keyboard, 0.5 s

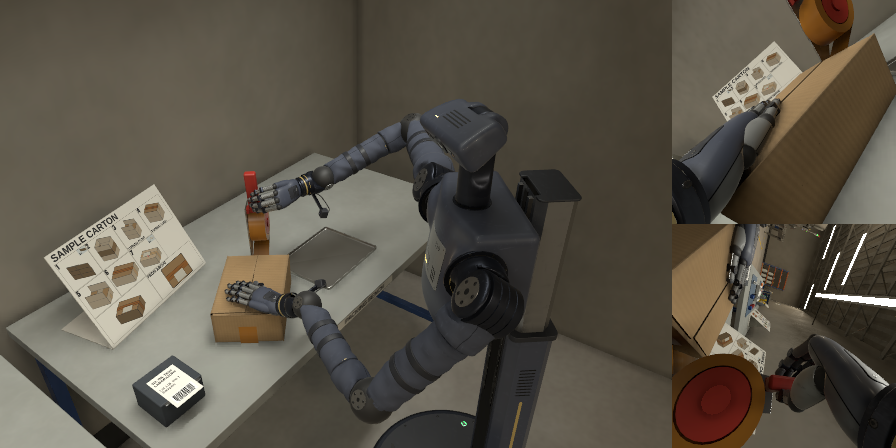R -252 835 1406, -96 28 6, -14 -26 -96, 16, tips 5 23 124, 21 51 122, 5 57 125, -13 61 123, -27 64 110. L -237 1042 1181, -39 88 27, 74 47 -48, 28, tips 49 -106 75, 26 -144 97, 4 -154 101, -18 -145 97, -40 -123 85. Base. Camera 1088, -1 54 84, 100 2 0

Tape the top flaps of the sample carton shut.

R> r29 s6 i2 x15 thumb 5 1 -2 index 0 1 1 little -3 -1 0 L> x1 thumb 4 1 0 index 0 1 1 little 0 1 1
